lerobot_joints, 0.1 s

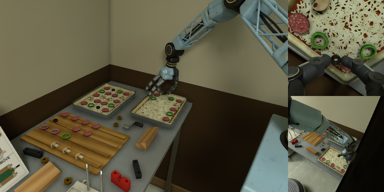R joints 45 61 18 76 -22 40 -76, 754 -467 946, 10 -4 -99, 57 82 3, 18, tips 0 -22 176, 30 112 166, 0 19 178, -30 113 166. Torso joints 667. Camera 175 573 1515, 51 -72 -46, -79 -61 8
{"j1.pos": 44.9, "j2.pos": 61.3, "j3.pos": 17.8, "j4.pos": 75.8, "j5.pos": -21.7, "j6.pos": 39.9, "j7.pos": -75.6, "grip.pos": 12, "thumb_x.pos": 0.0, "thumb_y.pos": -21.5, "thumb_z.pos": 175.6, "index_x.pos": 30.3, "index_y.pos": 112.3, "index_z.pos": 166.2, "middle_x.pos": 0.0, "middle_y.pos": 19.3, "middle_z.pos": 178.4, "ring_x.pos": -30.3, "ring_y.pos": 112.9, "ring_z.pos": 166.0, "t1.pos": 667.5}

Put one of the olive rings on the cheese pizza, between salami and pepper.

{"j1.pos": 44.8, "j2.pos": 61.6, "j3.pos": 17.7, "j4.pos": 75.6, "j5.pos": -21.8, "j6.pos": 39.8, "j7.pos": -75.6, "grip.pos": 2, "thumb_x.pos": 0.0, "thumb_y.pos": -19.2, "thumb_z.pos": 174.9, "index_x.pos": 30.3, "index_y.pos": 112.4, "index_z.pos": 166.1, "middle_x.pos": 0.0, "middle_y.pos": 16.0, "middle_z.pos": 177.5, "ring_x.pos": -30.3, "ring_y.pos": 113.0, "ring_z.pos": 165.9, "t1.pos": 667.3}
